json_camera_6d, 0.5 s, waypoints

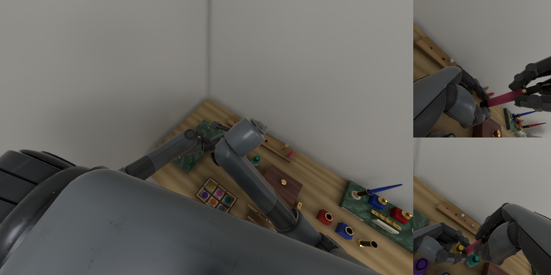R 147 6 594, 1 47 88, 62 -69 36, 6, tips 17 34 123, 24 57 124, 6 58 124, -14 43 57. L 144 41 660, 87 44 -24, -48 58 -66, 2, tips 16 -33 123, 24 -58 125, 6 -45 63, -14 -42 57. Base. Head 20 60. Camera 729, 0 -50 -87
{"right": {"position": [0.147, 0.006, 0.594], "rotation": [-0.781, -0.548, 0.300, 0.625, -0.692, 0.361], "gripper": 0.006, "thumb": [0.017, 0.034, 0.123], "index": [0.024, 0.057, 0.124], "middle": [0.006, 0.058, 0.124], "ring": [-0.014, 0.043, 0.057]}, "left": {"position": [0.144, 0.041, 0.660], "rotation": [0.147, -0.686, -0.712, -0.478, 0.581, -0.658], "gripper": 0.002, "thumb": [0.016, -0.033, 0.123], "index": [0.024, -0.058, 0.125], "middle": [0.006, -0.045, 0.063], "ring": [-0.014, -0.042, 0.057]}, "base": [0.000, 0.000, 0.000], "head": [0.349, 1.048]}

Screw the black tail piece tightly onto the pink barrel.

{"right": {"position": [0.147, 0.007, 0.594], "rotation": [-0.953, -0.266, 0.142, 0.302, -0.838, 0.455], "gripper": 0.000, "thumb": [0.017, 0.042, 0.121], "index": [0.024, 0.055, 0.123], "middle": [0.006, 0.052, 0.121], "ring": [-0.013, 0.042, 0.056]}, "left": {"position": [0.144, 0.041, 0.660], "rotation": [0.147, -0.686, -0.713, -0.478, 0.582, -0.658], "gripper": 0.013, "thumb": [0.017, -0.026, 0.123], "index": [0.026, -0.067, 0.124], "middle": [0.006, -0.044, 0.069], "ring": [-0.014, -0.041, 0.062]}, "base": [0.000, 0.000, -0.001], "head": [0.347, 1.046]}
